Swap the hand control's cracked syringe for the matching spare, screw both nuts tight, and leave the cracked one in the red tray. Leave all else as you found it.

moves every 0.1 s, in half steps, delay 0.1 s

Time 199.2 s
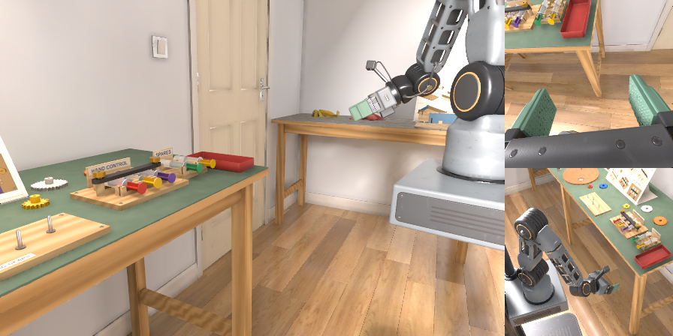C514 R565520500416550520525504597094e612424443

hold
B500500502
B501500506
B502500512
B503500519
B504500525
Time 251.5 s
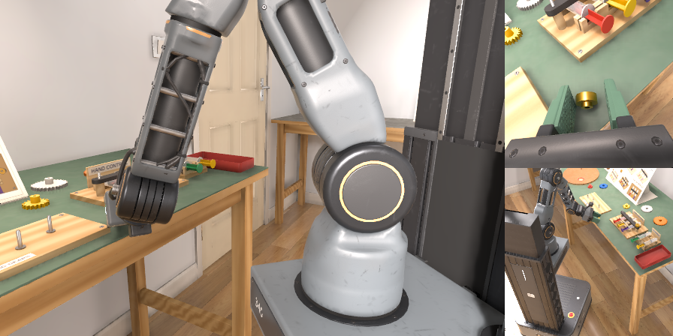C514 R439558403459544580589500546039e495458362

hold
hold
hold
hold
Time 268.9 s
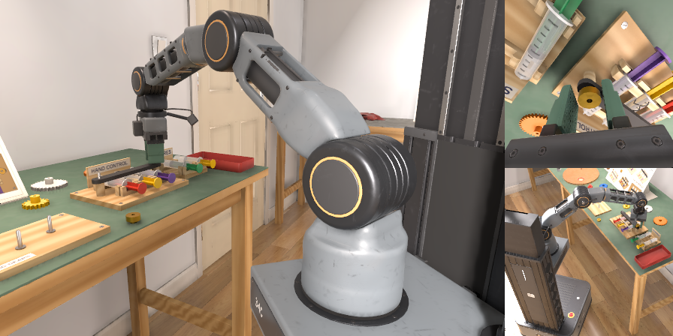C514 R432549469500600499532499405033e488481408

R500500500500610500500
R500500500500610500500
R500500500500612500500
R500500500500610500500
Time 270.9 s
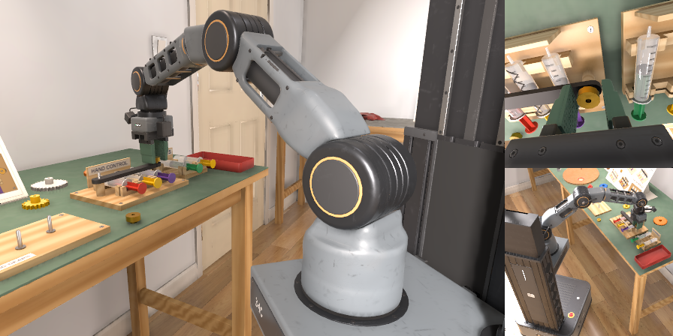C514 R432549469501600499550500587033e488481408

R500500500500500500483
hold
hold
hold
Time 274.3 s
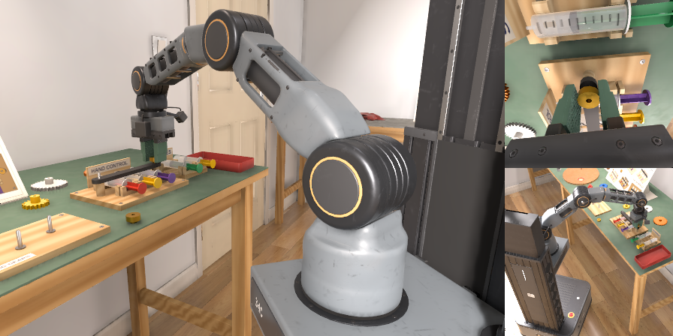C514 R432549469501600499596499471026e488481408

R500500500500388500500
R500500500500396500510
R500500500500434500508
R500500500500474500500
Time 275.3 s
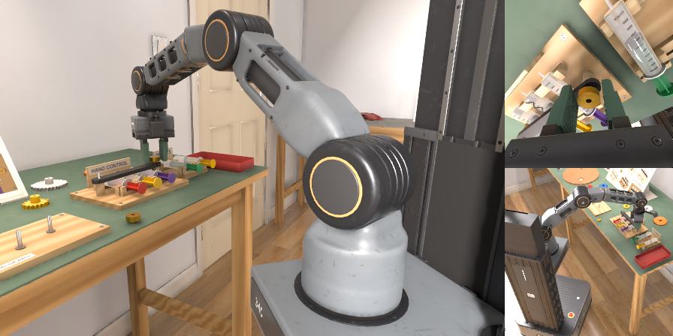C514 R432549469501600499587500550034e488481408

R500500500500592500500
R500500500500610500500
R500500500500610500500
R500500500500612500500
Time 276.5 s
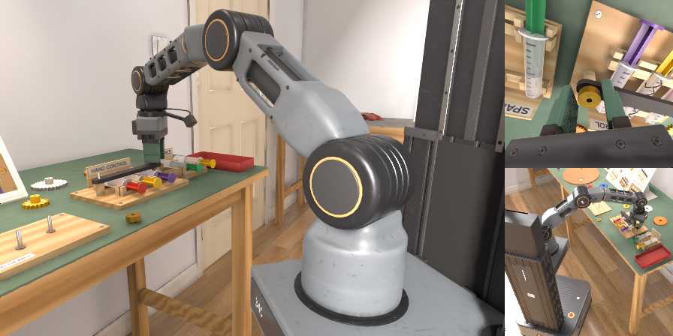C514 R432548469501600500492500400034e488481408

R500500500500610500500
R500500500500612500500
R500500500500610500500
R500500500500612500500
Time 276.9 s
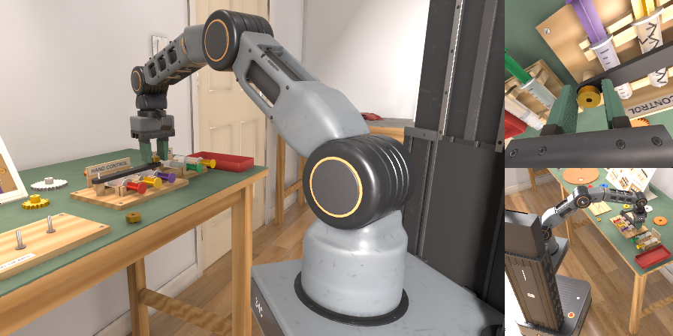C514 R432548469501600500421501438034e488481408

R500500500500612500500
R500500500500612500500
R500500500500610500500
R500500500500610500500
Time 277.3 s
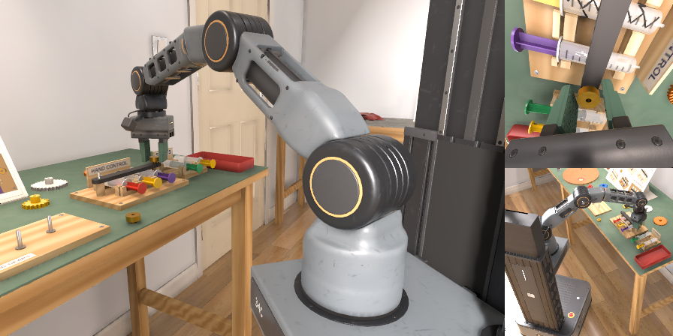C514 R432549469501600499404501526034e488481408

R500500500502610501500
R500500500502612501500
R500498500500610500500
R500498500499610502500
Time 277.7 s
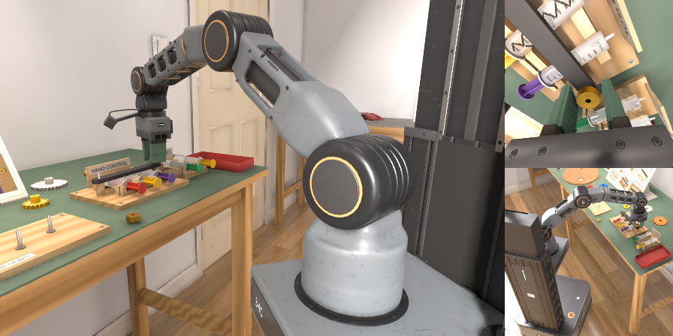C514 R432549469501600500453501588034e488481408

R500500500500612500500
R500500500500612500500
R500500500500604500500
R500500500502564501500
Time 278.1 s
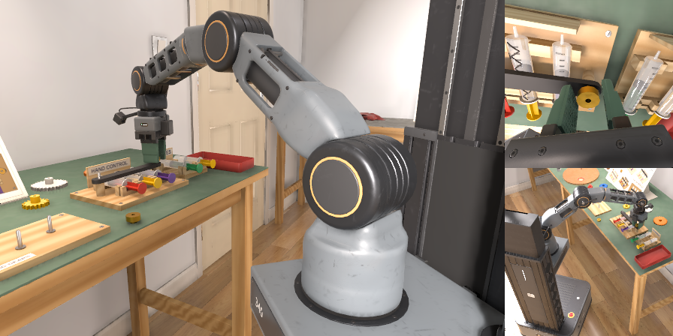C514 R432549469501600499523501597034e488481408

R500500500502524501500
R500500500500504500500
R500500500500500500483
hold
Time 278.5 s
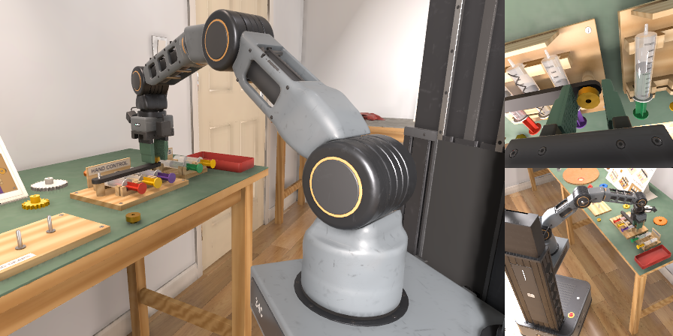C514 R432548469501600500551500586034e488481408

hold
hold
hold
hold
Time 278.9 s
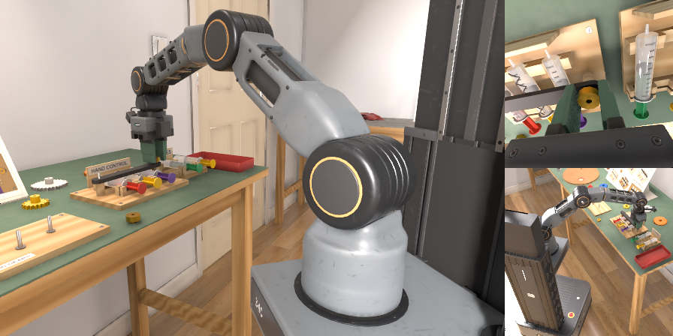C514 R432549469501600500550500586026e488481408

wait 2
R500500500500454500500
R500498500500408500500
R500498500500390500500
R502500501500388500500
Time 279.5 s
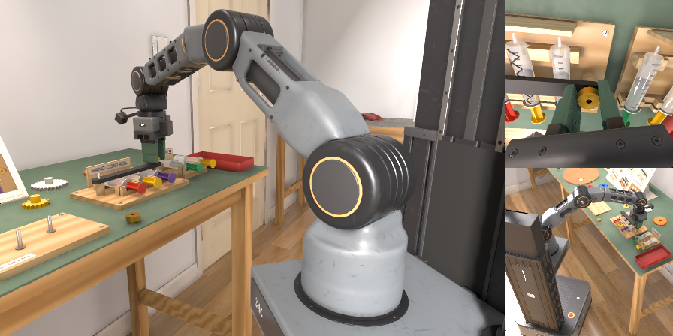C514 R432549469500600500510500599026e488481408

R502500501501388498500
R502498501501388498500
R501498502500390500500
R501498502500388500500
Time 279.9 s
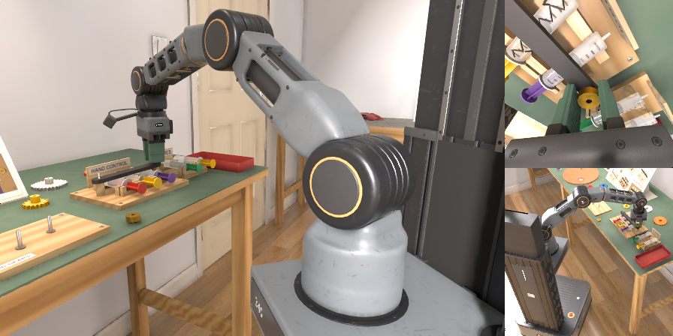C514 R432549468500600500426501568026e488481407

R501498502500390500500
R499500502501390498500
R499500502501388498500
R499498502500388500500
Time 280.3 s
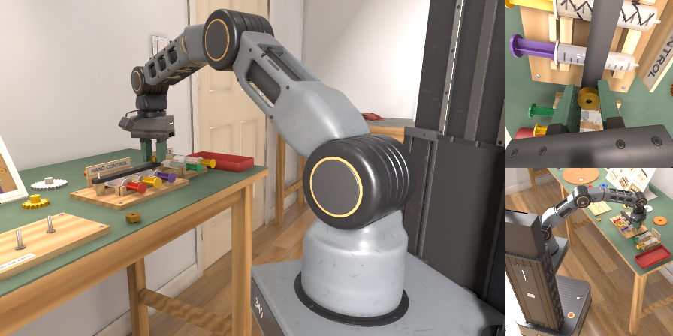C514 R432549468501600499400501503026e488481408

R499498502500388500500
R499498502500388500500
R499498502500388500500
R499500502500388500500
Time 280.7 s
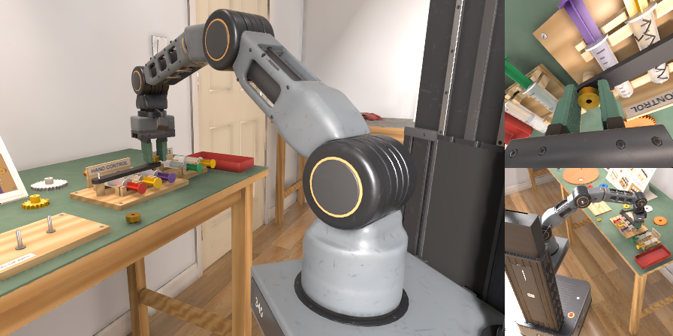C514 R432549468501600499431500428025e488481408

R499498502500390500500
R499498502500388500500
R499498502500390500500
R498498501500390500500
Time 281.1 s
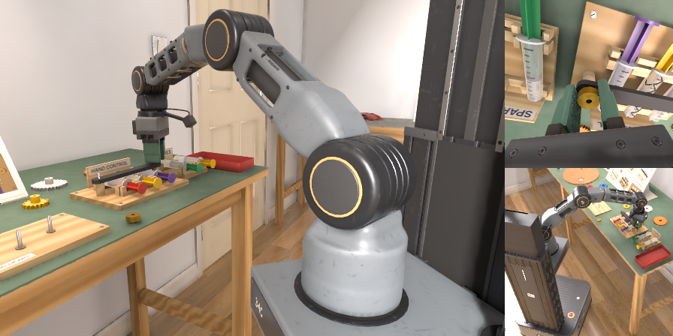C514 R432548469501600499516499401025e488481408

R498498501500390500500
R498500501500390500500
R498498499500390500500
R500498500500388500500
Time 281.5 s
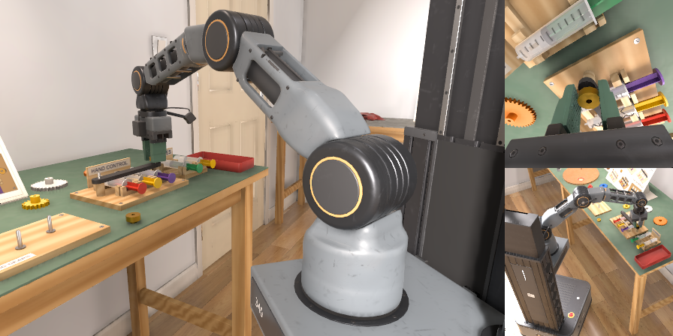C514 R432548469501600499577499436025e488481408

R500498500500390500500
R500498500500390500500
R500498500500390500500
R500500500500398500510
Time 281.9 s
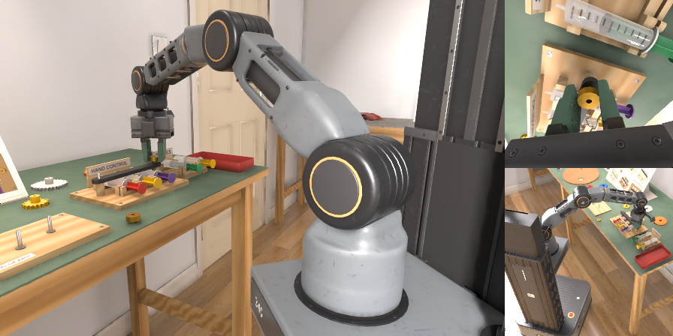C514 R432548469501600499599499513025e488481408

R500500500500434500508
R500500500500476500500
hold
hold
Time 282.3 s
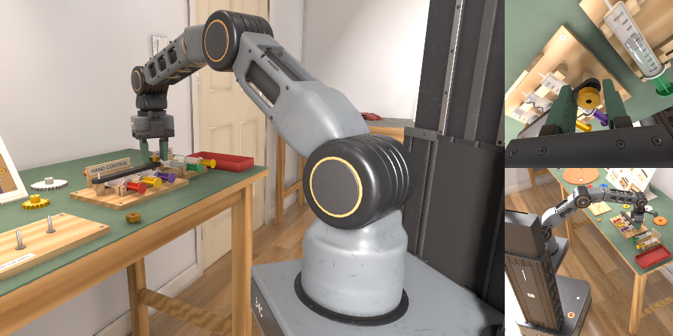C514 R432548469501600499587500550035e488481408

hold
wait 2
R500498500500544500500
R500498500500590500500
R500500500500608500500
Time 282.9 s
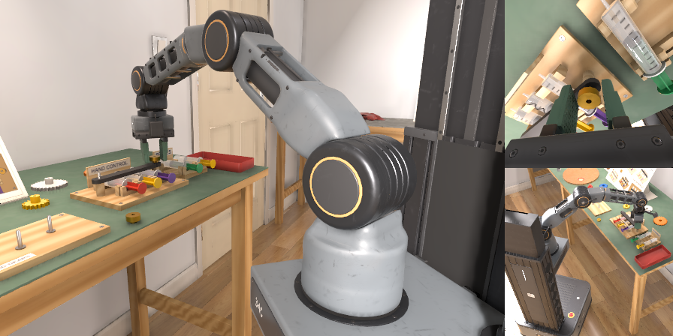C514 R432548469501600499592500539033e488481408

R500500500500606500500
R500500500500608500500
R500500500500608500500
R500500500500610500500
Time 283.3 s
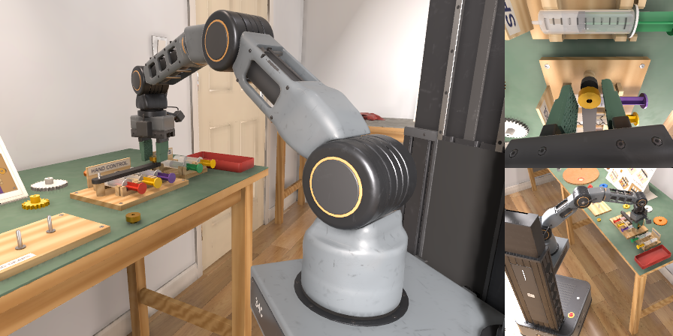C514 R432548469501600499588499452034e488481408

R500500500500610500500
R500500500500608500500
R501500498500606500500
R501500498500608500500
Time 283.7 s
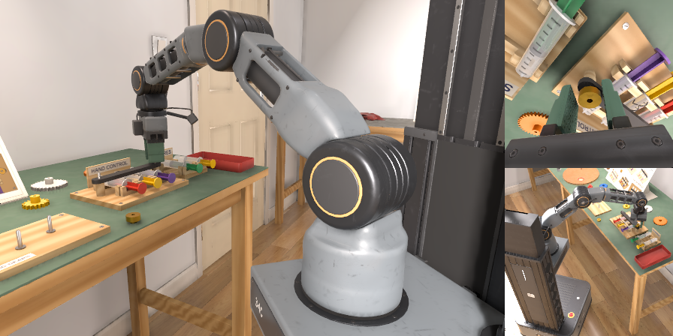C514 R432548469501600499535499406033e488481408

R500500500500610500500
R500500500500608500500
R500500500500608500500
R500500500500610500500
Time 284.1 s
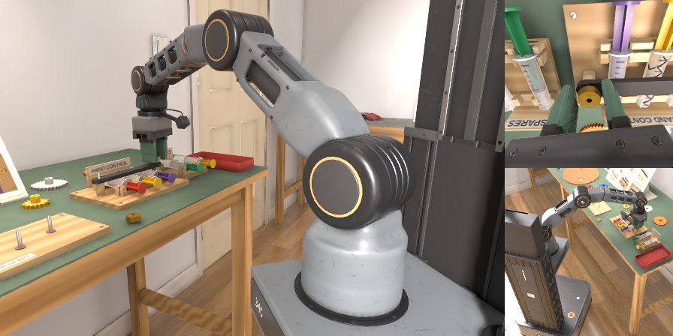C514 R432548469501600500458500409034e488481408

R500500500500608500500
R500500500500610500500
R500500500500608500500
R500500500500610500500
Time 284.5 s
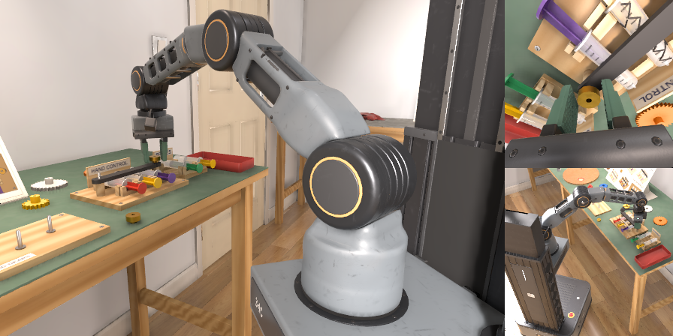C514 R432548469501600500405501468034e488481408

R500500500500608500500
R500498500500608500500
R500500500500608500500
R500500500502610501500
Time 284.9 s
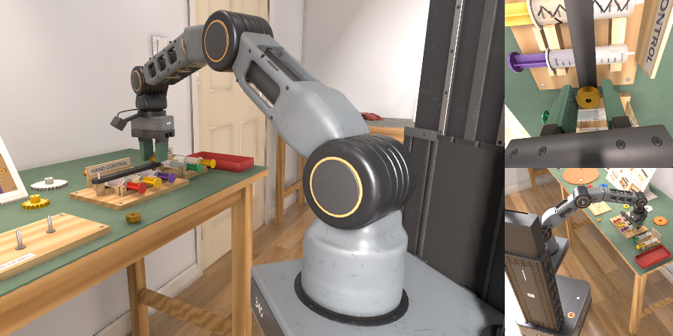C514 R432548469501600499411501546034e488481408

R500500500502608501500
R500498500500610500500
R500500500499600502500
R500500500500564500500
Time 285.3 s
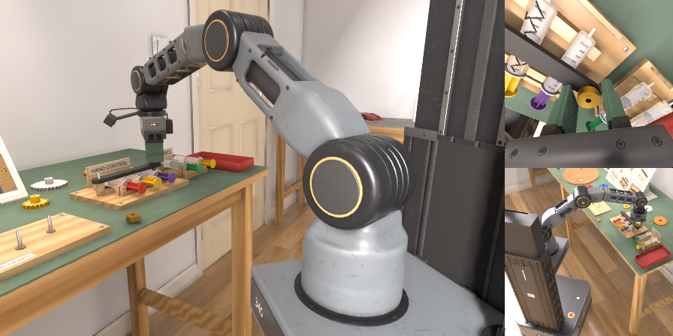C514 R432548469501600499472501596034e488481408

hold
hold
R500500500500500500483
hold
hold
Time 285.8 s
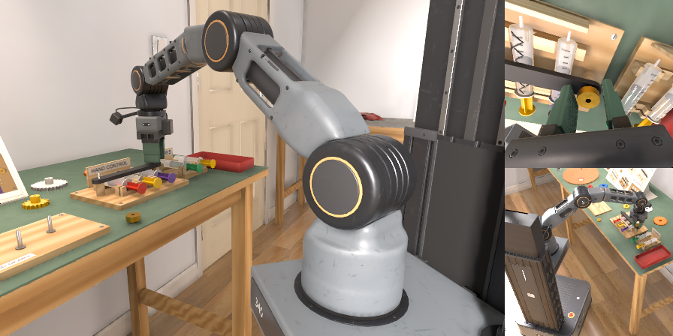C514 R432548469501600499501501600033e488481408

hold
hold
hold
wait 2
R500500500500454500500
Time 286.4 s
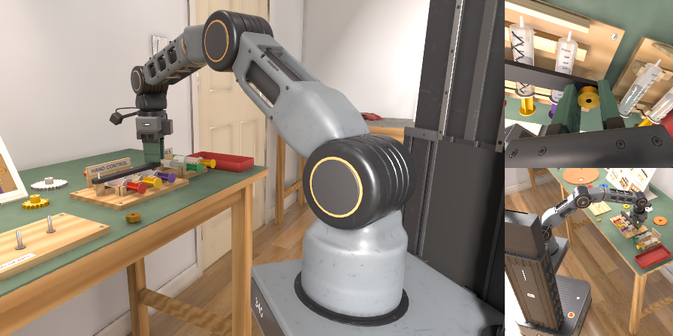C514 R432548469501600499501501600026e488481408

R500500500500410500500
R500500500500394500500
R499500502500390500500
R499500502500390500500
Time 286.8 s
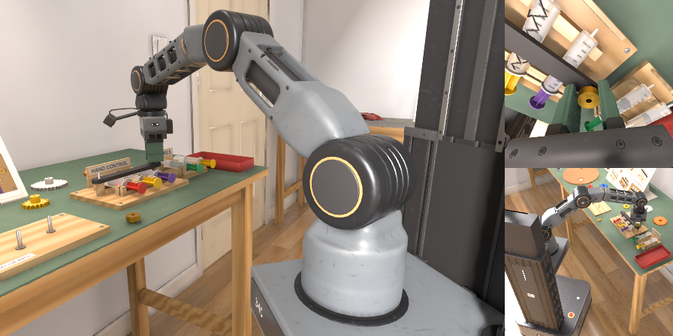C514 R432548469501600499451501587026e488481408

R499500502500392500500
R499500502500392500500
R499500502500394500500
R499500502500392500500
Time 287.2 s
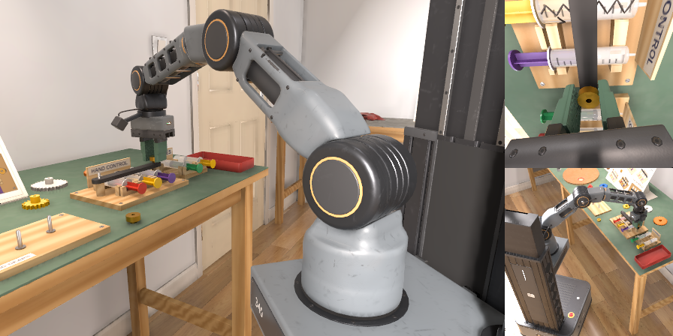C514 R432548468501600500401501515026e488481407

R499500502500390500500
R499500502500390500500
R499500502498390499500
R499500502500392500500
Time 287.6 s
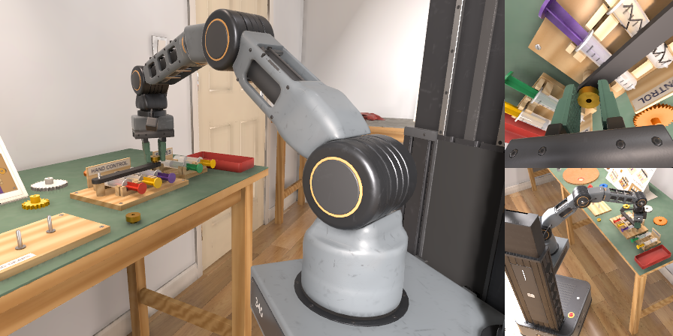C514 R432548468501600500415500447026e488481407

R499500502500392500500
R499500502500392500500
R499500502500390500500
R499500502500392500500
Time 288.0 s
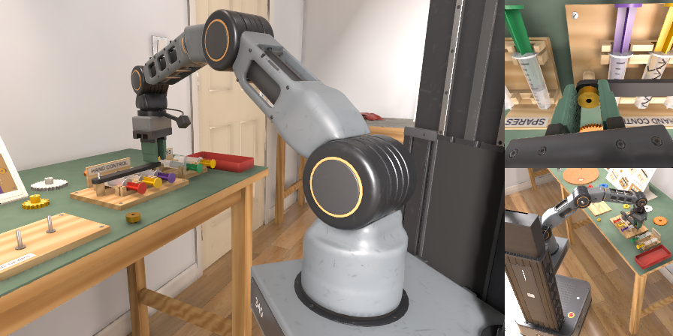C514 R432548469501600499480500402026e488481408

R499500502500392500500
R499500502500390500500
R500500500500392500500
R500500500500392500500
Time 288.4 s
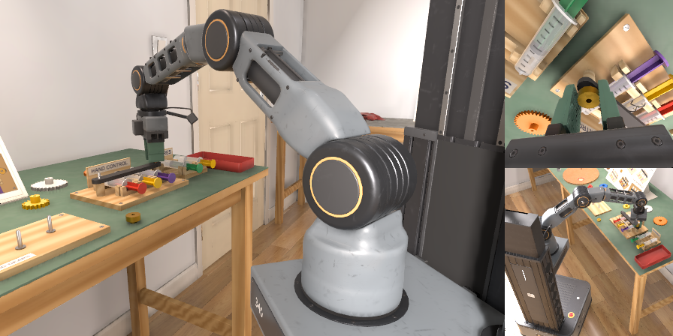C514 R432548469501600499556499417026e488481408

R500500500500392500500
R500500500500392500500
R500500500500392500500
R500500500500390500500
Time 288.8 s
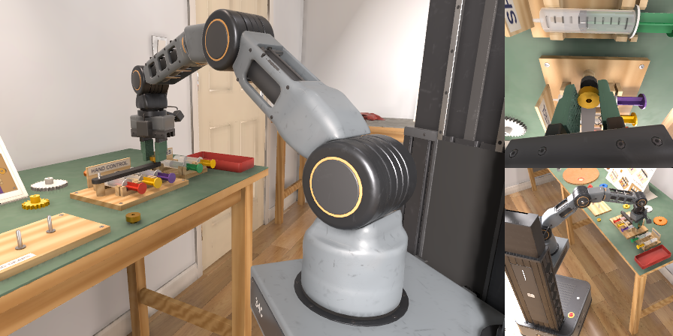C514 R432548469501600499599499483026e488481408

R500500500500400500510
R500500500500436500508
R500500500500476500500
R500500500500496500500
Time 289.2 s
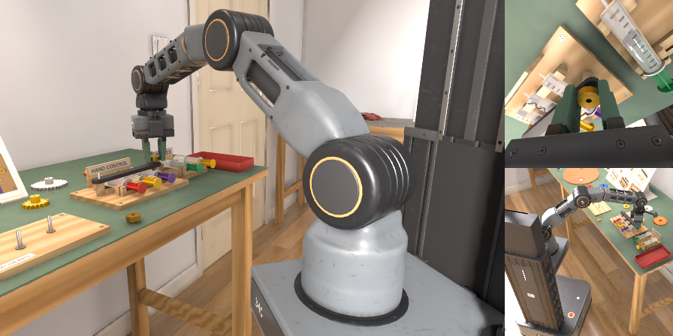C514 R432548469501600499588500548026e488481408

hold
hold
hold
hold
R500500500500546500500
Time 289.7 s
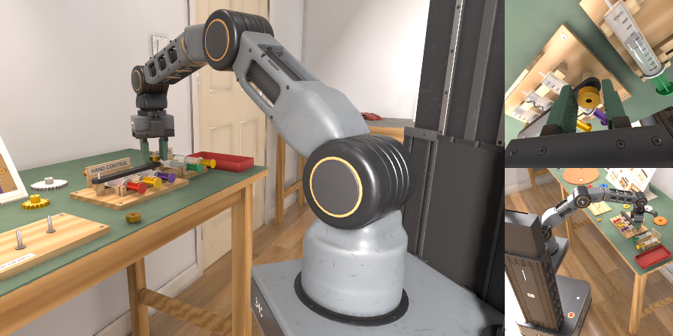C514 R432548469501600499587500550034e488481408

R500500500500594500500
R500500500500612500500
R500500500500614500500
R500500500500612500500
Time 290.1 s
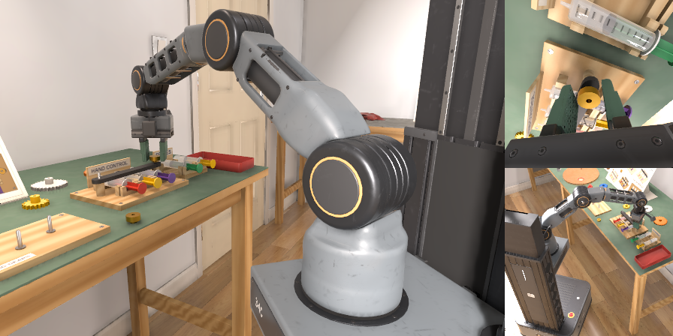C514 R432548469501600499600499498034e488481408

R500500500500614500500
R500500500500614500500
R500500500500614500500
R500500500500612500500
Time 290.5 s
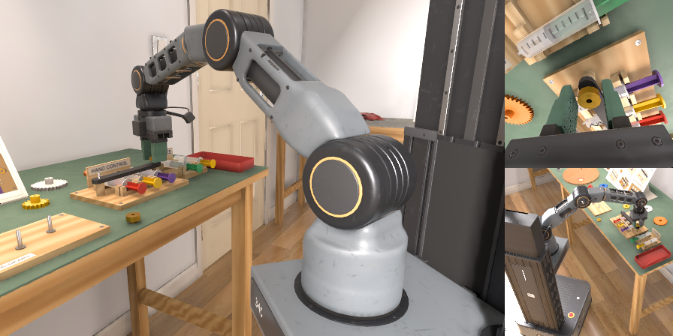C514 R432548469501600500557499418034e488481408

R500500500500612500500
R500498500500612500500
R500498500500614500500
R500500500500614500500
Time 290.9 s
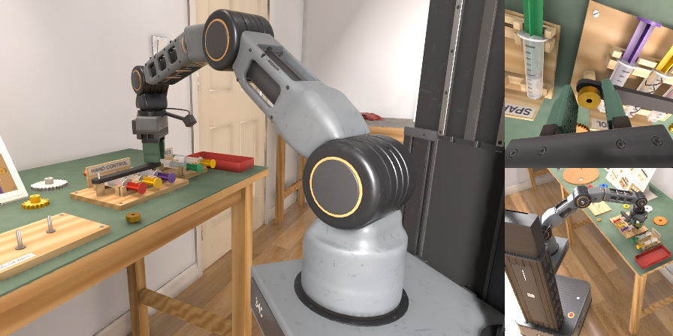C514 R432548469501600500488500401034e488481408

R500500500500612500500
R500500500500612500500
R500500500500612500500
R500500500500612500500
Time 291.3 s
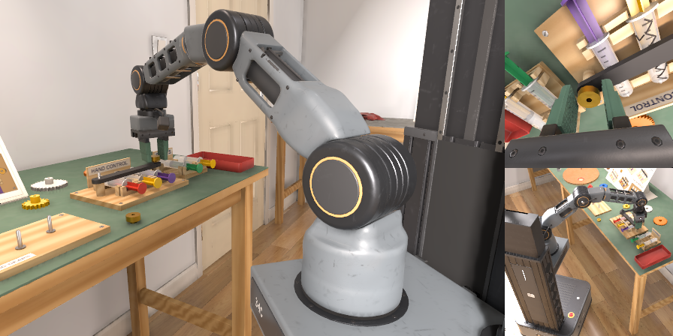C514 R432548469501600500418501443034e488481408

R500500500500612500500
R500500500500614500500
R500500500500606500500
R500500500500568500500
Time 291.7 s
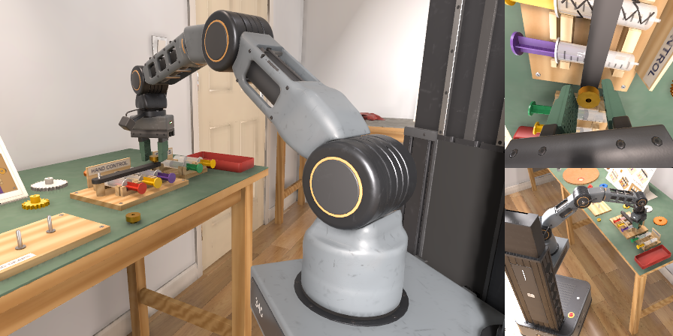C514 R432548469501600499403501522034e488481408

hold
hold
R500498500502500501483
hold
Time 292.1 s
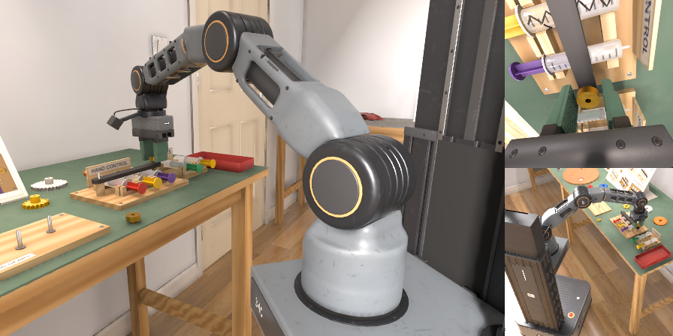C514 R432548469501600499413501550034e488481408

hold
hold
hold
hold
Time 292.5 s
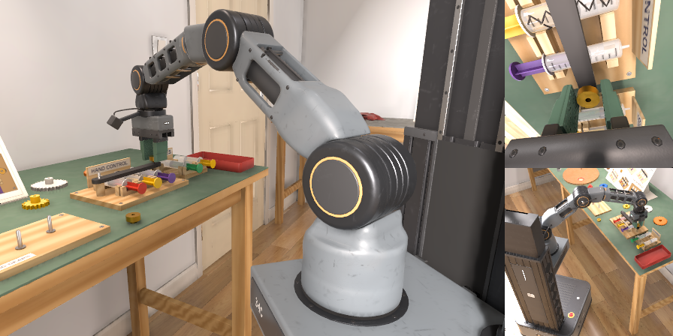C514 R432548469501600500414501550026e488481408

hold
hold
R500500500500454500500
R500500500500406500500
R500500500498388499500
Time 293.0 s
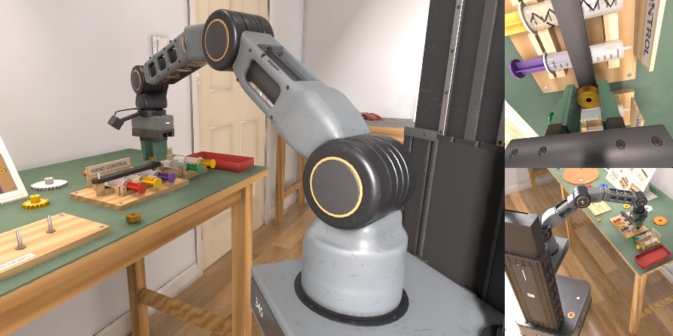C514 R432548469501600500408501539026e488481407

R500500500498388499500
R500500500500386500500
R500500500500388500500
R500500500500388500500
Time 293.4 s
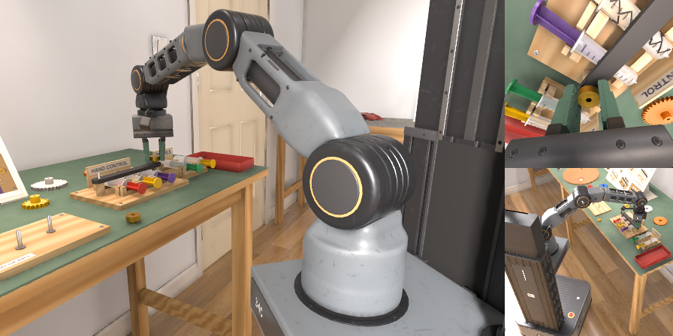C514 R432548469501600500414500449026e488481408

R500500500500388500500
R500500500500386500500
R500500500500384500500
R500500500501386498500
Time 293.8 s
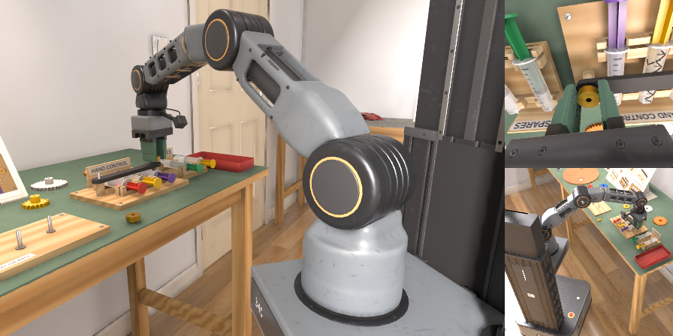C514 R432548469500600500481500402026e488481407

R500500500501388498500
R500500500500386500500
R501500502500388500500
R501500502500386500500
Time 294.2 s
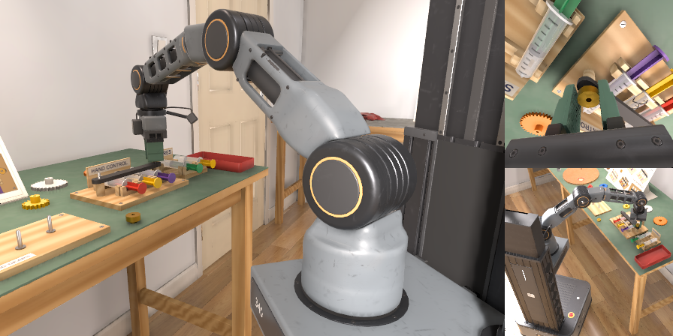C514 R432548468501600500551499414026e488481407

R499500502500388500500
R499500502500388500500
R500500500500388500500
R499500502500386500500
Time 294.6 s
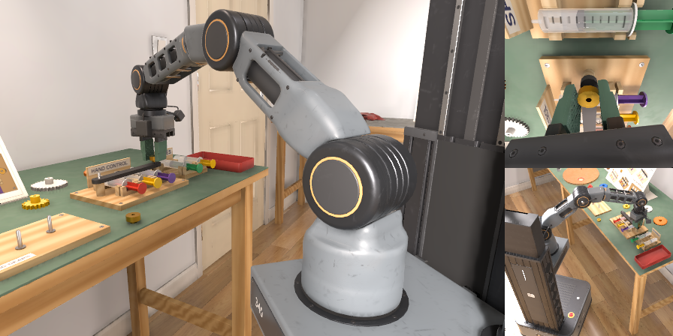C514 R432548468501600499598499480026e488481408

R499500502500394500500
R499498502502434501500
R499496502502474501500
R499494502
